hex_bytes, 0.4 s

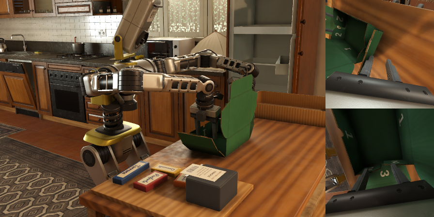R 161 463 1332, 7 98 18, 81 5 -58, 62. L 355 452 1611, -31 84 -45, 32 53 78, 36. Base. Camera 1405, -1 26 97, 100 3 0

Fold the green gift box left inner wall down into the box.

8027F98018008008006B084A4CEA4E737762A897A0800800800
